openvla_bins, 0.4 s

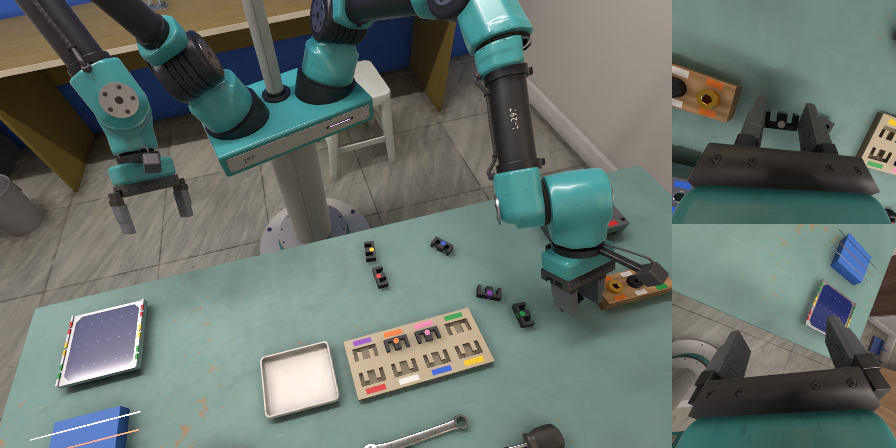R -325 -10 655, 20 96 22, -66 30 -69, 94. L 412 127 612, 28 87 40, -91 37 -17, 41. Camera 663, -9 -59 -80

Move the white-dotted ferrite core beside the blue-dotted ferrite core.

128 128 128 128 128 128 255 96 117 135 124 101 91 85
